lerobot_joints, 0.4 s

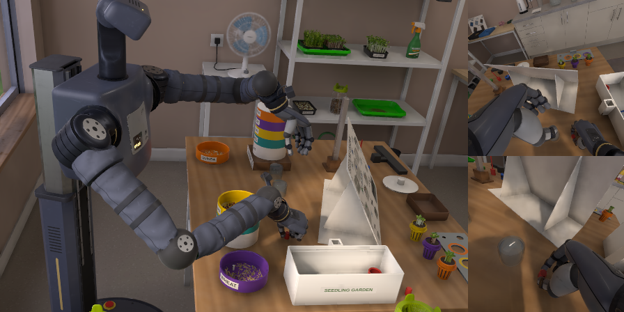R joints 50 13 -65 82 40 -56 46, 566 89 20, -13 32 -94, 93 37 0, 3, tips 14 32 124, 16 57 125, 7 44 72, -10 40 63, -21 39 57. L joints 78 39 -61 115 52 -104 104, 555 144 275, 14 -32 -94, -80 -60 8, 33, tips 15 -23 124, 21 -71 125, 4 -71 126, -12 -71 122, -28 -74 109. Torso joints 682. Base. Camera 578 -1170 885, -14 88 -44, 98 20 8
{"right_j1.pos": 49.8, "right_j2.pos": 12.9, "right_j3.pos": -65.1, "right_j4.pos": 82.4, "right_j5.pos": 39.9, "right_j6.pos": -55.6, "right_j7.pos": 45.8, "right_grip.pos": 3, "right_thumb_x.pos": 14.5, "right_thumb_y.pos": 32.3, "right_thumb_z.pos": 124.3, "right_index_x.pos": 16.3, "right_index_y.pos": 57.5, "right_index_z.pos": 125.4, "right_middle_x.pos": 6.7, "right_middle_y.pos": 43.6, "right_middle_z.pos": 71.6, "right_ring_x.pos": -9.6, "right_ring_y.pos": 40.2, "right_ring_z.pos": 63.4, "right_little_x.pos": -21.0, "right_little_y.pos": 39.5, "right_little_z.pos": 57.2, "left_j1.pos": 78.3, "left_j2.pos": 39.4, "left_j3.pos": -60.8, "left_j4.pos": 114.6, "left_j5.pos": 52.4, "left_j6.pos": -104.2, "left_j7.pos": 104.5, "left_grip.pos": 35, "left_thumb_x.pos": 15.2, "left_thumb_y.pos": -22.6, "left_thumb_z.pos": 124.5, "left_index_x.pos": 21.3, "left_index_y.pos": -70.9, "left_index_z.pos": 125.0, "left_middle_x.pos": 4.4, "left_middle_y.pos": -70.9, "left_middle_z.pos": 125.6, "left_ring_x.pos": -12.3, "left_ring_y.pos": -71.4, "left_ring_z.pos": 121.6, "left_little_x.pos": -27.9, "left_little_y.pos": -73.6, "left_little_z.pos": 109.4, "t1.pos": 681.6, "forward.pos": 0.0, "left.pos": 0.0, "turn_left.pos": 0.0}

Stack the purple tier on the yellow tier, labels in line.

{"right_j1.pos": 50.3, "right_j2.pos": 13.0, "right_j3.pos": -64.8, "right_j4.pos": 83.3, "right_j5.pos": 40.1, "right_j6.pos": -56.6, "right_j7.pos": 46.1, "right_grip.pos": 0, "right_thumb_x.pos": 16.7, "right_thumb_y.pos": 45.1, "right_thumb_z.pos": 120.4, "right_index_x.pos": 18.3, "right_index_y.pos": 45.5, "right_index_z.pos": 121.4, "right_middle_x.pos": 6.7, "right_middle_y.pos": 43.6, "right_middle_z.pos": 67.4, "right_ring_x.pos": -9.6, "right_ring_y.pos": 40.2, "right_ring_z.pos": 59.2, "right_little_x.pos": -20.7, "right_little_y.pos": 39.7, "right_little_z.pos": 54.4, "left_j1.pos": 78.3, "left_j2.pos": 39.4, "left_j3.pos": -60.8, "left_j4.pos": 114.6, "left_j5.pos": 52.4, "left_j6.pos": -104.3, "left_j7.pos": 104.5, "left_grip.pos": 34, "left_thumb_x.pos": 15.3, "left_thumb_y.pos": -22.8, "left_thumb_z.pos": 124.0, "left_index_x.pos": 21.3, "left_index_y.pos": -70.9, "left_index_z.pos": 125.0, "left_middle_x.pos": 4.4, "left_middle_y.pos": -70.9, "left_middle_z.pos": 125.6, "left_ring_x.pos": -12.2, "left_ring_y.pos": -71.6, "left_ring_z.pos": 121.7, "left_little_x.pos": -27.9, "left_little_y.pos": -73.7, "left_little_z.pos": 109.4, "t1.pos": 681.7, "forward.pos": 0.0, "left.pos": 0.0, "turn_left.pos": 0.0}
